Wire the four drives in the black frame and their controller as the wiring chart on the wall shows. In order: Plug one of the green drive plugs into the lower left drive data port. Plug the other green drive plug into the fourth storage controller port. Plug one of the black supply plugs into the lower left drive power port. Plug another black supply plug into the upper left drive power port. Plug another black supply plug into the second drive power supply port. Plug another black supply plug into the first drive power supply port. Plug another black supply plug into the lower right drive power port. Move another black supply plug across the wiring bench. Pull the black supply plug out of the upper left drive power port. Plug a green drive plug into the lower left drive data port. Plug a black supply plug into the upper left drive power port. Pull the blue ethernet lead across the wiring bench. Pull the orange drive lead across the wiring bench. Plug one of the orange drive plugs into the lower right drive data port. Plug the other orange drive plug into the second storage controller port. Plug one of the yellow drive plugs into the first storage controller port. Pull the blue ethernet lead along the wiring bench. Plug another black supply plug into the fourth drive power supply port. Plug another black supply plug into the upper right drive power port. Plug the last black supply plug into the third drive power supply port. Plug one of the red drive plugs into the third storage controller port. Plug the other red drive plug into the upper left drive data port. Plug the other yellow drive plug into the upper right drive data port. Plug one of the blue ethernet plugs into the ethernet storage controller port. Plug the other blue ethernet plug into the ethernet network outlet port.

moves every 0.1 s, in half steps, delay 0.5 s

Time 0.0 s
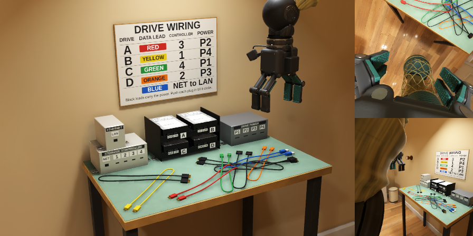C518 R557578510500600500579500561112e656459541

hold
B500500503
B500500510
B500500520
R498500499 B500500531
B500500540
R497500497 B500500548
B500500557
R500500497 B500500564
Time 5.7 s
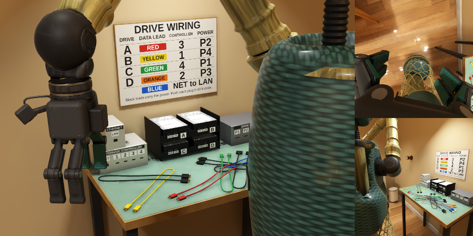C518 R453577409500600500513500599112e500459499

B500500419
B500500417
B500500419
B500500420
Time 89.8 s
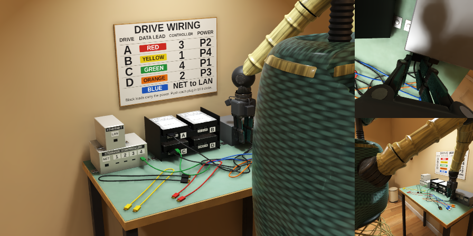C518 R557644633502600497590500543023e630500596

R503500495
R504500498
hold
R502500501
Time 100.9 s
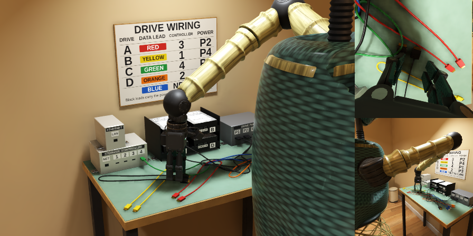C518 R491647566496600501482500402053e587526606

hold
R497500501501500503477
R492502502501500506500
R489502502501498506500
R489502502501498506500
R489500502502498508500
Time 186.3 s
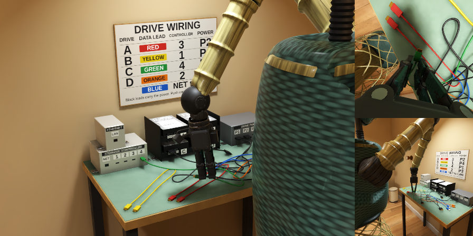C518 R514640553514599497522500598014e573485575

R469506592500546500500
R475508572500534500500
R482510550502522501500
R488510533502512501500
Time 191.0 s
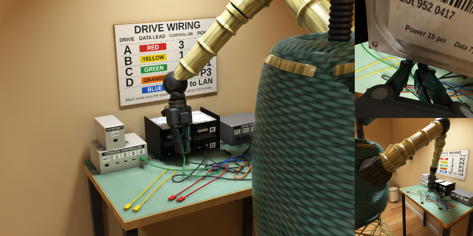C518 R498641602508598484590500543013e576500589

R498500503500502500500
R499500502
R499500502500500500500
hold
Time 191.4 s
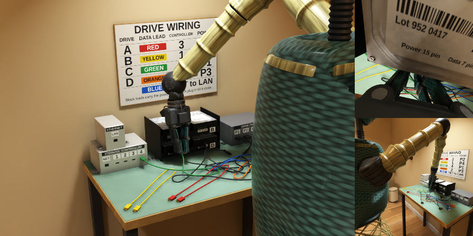C518 R496642605508598484590500543013e575502590

hold
R498500503
R497498505
hold
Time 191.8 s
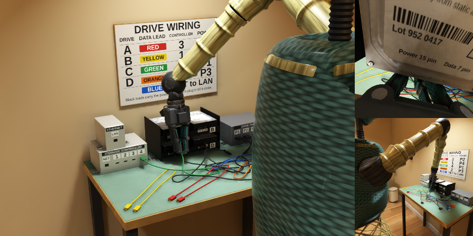C518 R496642606508598484591500542013e575502590

R497496505
R497494505
R497492505
R497492505
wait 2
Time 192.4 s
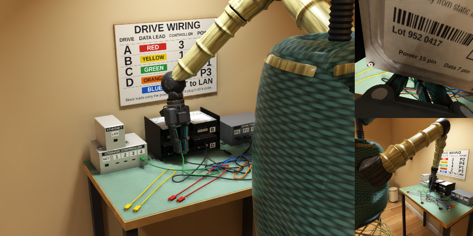C518 R496641606508598483591500542013e575502591

R499496504
hold
hold
hold
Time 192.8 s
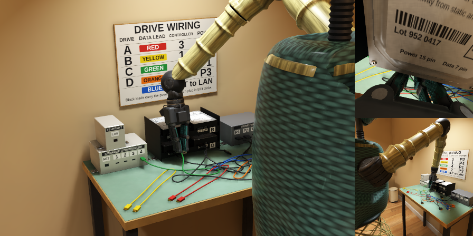C518 R496641606508598483591500542013e575502590

hold
R503492481505496503500e507484490
R505486456507488504500e504468479
R493482426505466503500e490468472
R473480418503446502500e474480474
R452490423503436499500e460500481
R439498436500432500500
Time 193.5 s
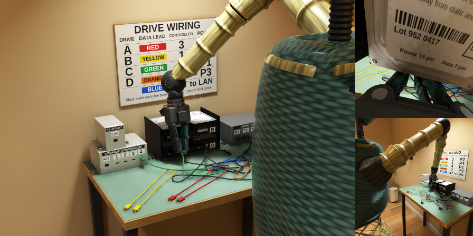C518 R496641605508598483590500543013e575502590

R428506446498430499500
R422512451500430500500
R416522457499432502500e434546495
R415532459499436502500e433556497
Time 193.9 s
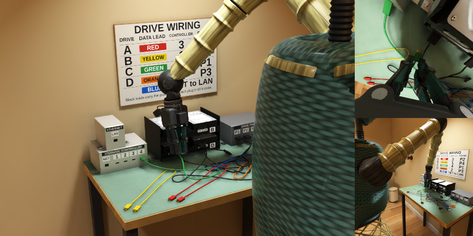C518 R493637590509599490574500567013e573496585

R433542471499454502500e439552494
R454542482502474501500e454542494
R472532491501488503500e472530499
R486522496e484518499
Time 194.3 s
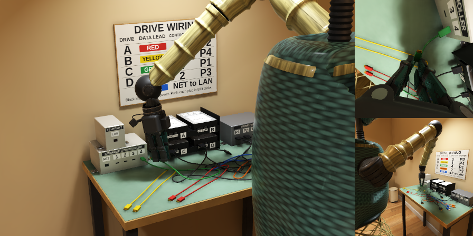C518 R477639579514599496530500595013e561501582

Re494508501
R500502500
hold
hold
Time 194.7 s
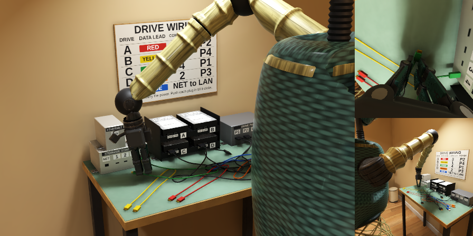C518 R464647573515599500500500600013e548512581

hold
R500506500
R500512500501500498511
hold
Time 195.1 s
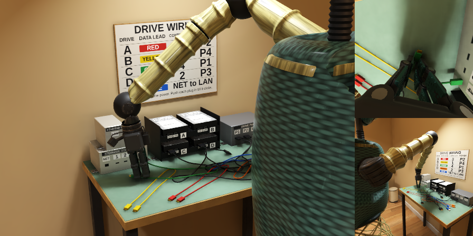C518 R463649573514599500500500600013e546515581

hold
hold
hold
hold
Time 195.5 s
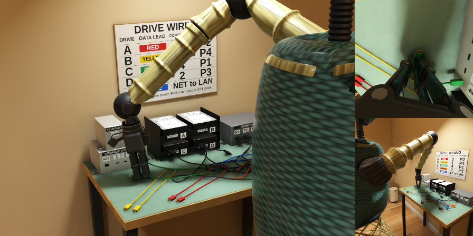C518 R463650573514599500500500600013e546515581

hold
R500500500
hold
hold
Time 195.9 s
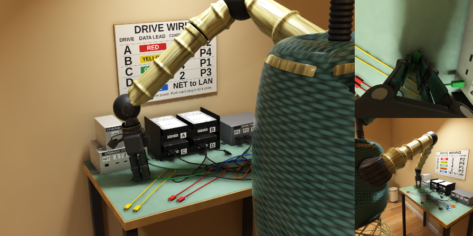C518 R463651573515599500500500600024e545515581

R500502500
R500506500
R500510500
R500500500
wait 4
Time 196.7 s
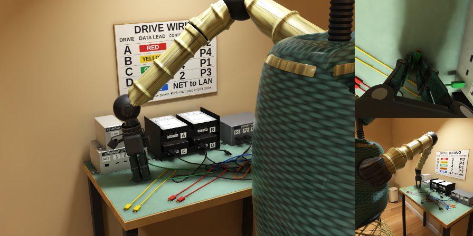C518 R463651573514599500500500600024e545516581

hold
hold
hold
hold
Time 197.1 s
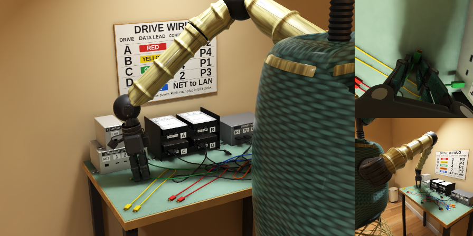C518 R463651573514599500500500600024e545515581

R502498497501508503496
R506496494500516507500
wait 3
R500500500500500500491
hold
hold
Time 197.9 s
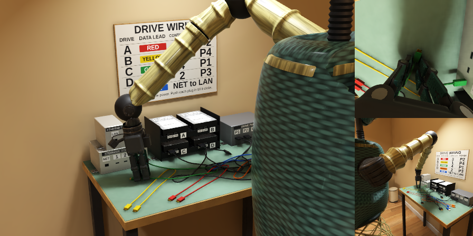C518 R463651573512599500506500600020e546514581

hold
R498500499498500499493
hold
hold
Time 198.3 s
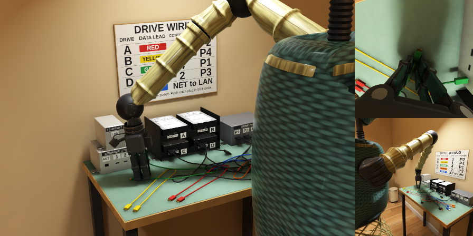C518 R463650573511599499507500600014e546513581

hold
hold
hold
hold
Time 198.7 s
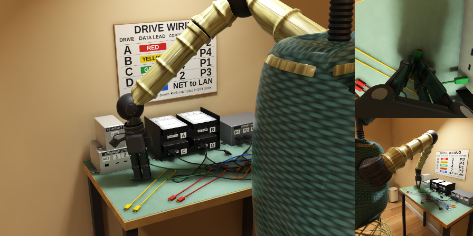C518 R463650572511599499507500600013e546514581

hold
R502472501502502501500
R508444505500508500500e525464498
R535438523501528498500e549456506
R567456544499552497500
R584476557497568498500
R592488565498576496500
R592496567498578496500e569470519
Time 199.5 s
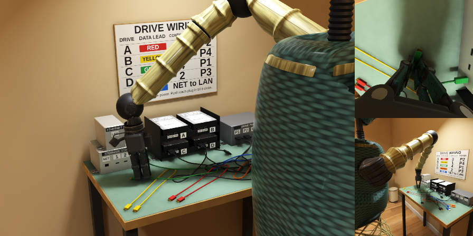C518 R463649573511599499507500600013e547512581

R588498570499576497500e569476519
R574504565499564497500e556488517
R552508556499548497500
R528510542499532497500
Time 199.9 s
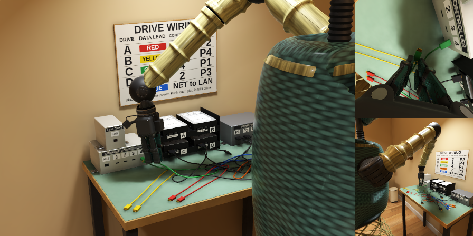C518 R476639581511599495541500591013e560502583

R511510531500518500500
R503508517500508500500
hold
hold
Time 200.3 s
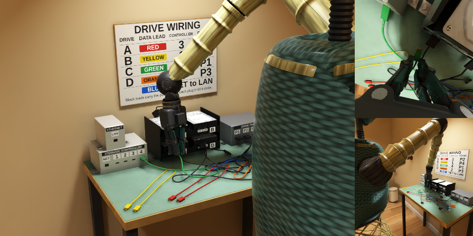C518 R494638595508599488582500557013e574497586

hold
hold
hold
hold
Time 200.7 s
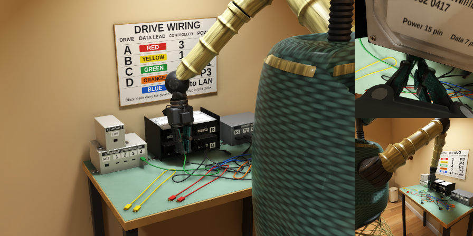C518 R498641602506599486591500542013e577499589

hold
hold
R494500506
R490500512500498500500
R491502511
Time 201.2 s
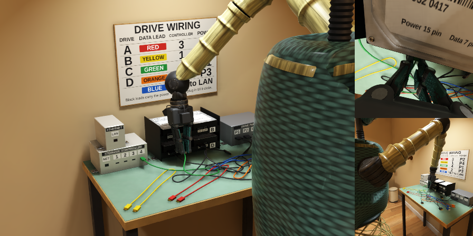C518 R498641602506599486591500542013e577498588

R495504508
R497506505
R497506505
R497502505
R498500506
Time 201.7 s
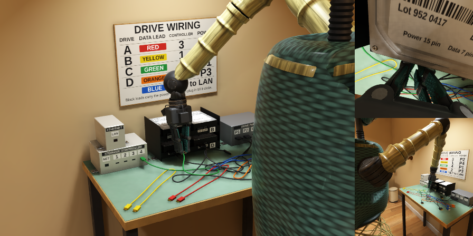C518 R497641604506599486590500543013e576499589

R497500508
R495500511
R494500513
R494500513
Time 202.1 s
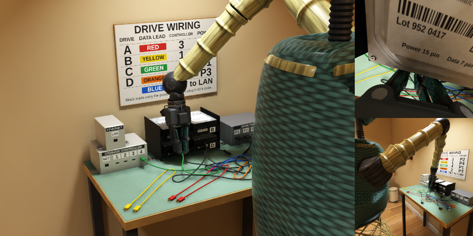C518 R496642605506599487590500543013e575501589

R494500513
hold
hold
hold
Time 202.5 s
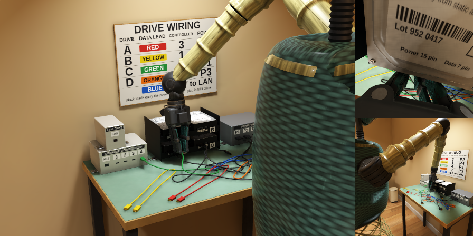C518 R496641606507599486590500543013e575501590

R498500503
R500500500502500501510
R500500500502500501506
hold
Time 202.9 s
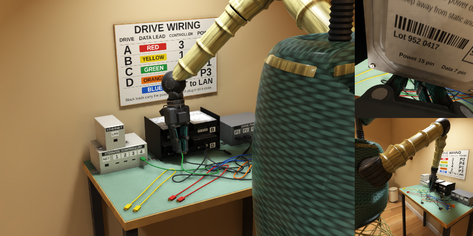C518 R496641607507599485590500543013e575502590

hold
R501498498
R501490498
R499482497
R498484499
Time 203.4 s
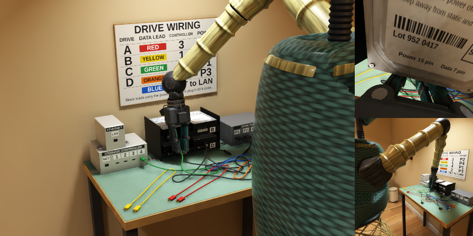C518 R496641607506599486590500543019e575501590

hold
hold
hold
R516482482500510500500e517478492
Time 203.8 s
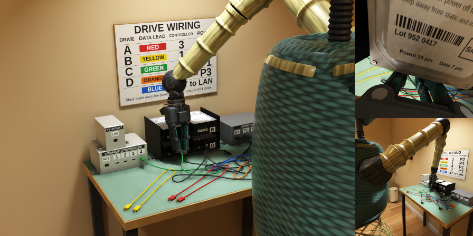C518 R496640607506599486590500543019e576501590

R537468469500524500505e533458483
R555474481498550499500e541454481
R568492502497574498511e541462484
R569506519496584499500e541470489
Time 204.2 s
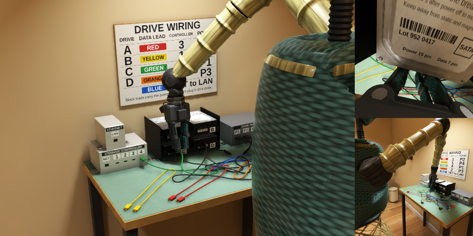C518 R496639607506599486590500543019e576500589

R565510528497584501509e537476491
R564508534497584501500e534478491
R562508536497584501508e530480491
R562514536497586501500e523482491
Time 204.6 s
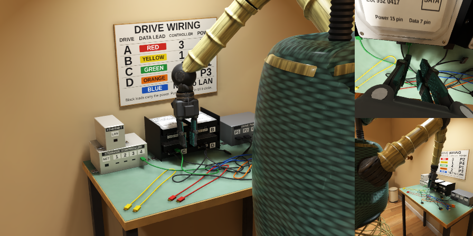C518 R505634603503599485599500516028e582493586

R560518537497584501505e515486491
R551520531499572502500e509490494
R541522525500558500500e501496498
R530526517500542500500e496504502
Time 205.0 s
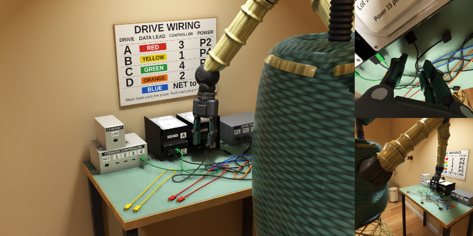C518 R519636609491598484589501454044e590487584

R518524512500528500500
R508514505
hold
hold
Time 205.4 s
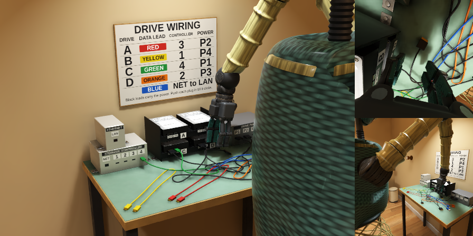C518 R531640616482598490549500413053e595484582

hold
R500500500500500500500
hold
hold
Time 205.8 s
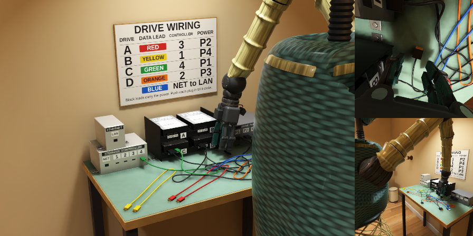C518 R534644618481598493533500406053e594485583

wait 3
R501510498505502489479
R501520498508504481500
R497520498505504484500
R498516499
hold
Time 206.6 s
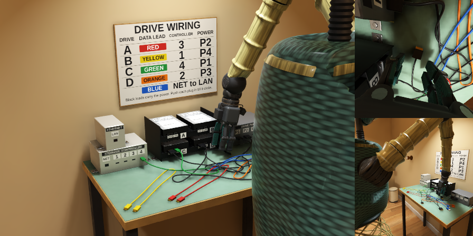C518 R535644618481598493533500406053e594485583

hold
R498500499500498500490
hold
R500500500
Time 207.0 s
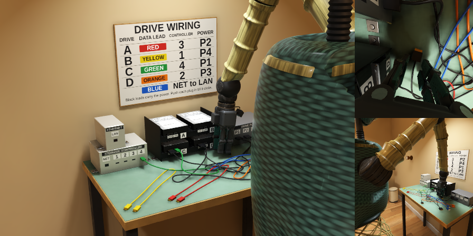C518 R534648618490599497531500405032e581485579

hold
hold
hold
hold
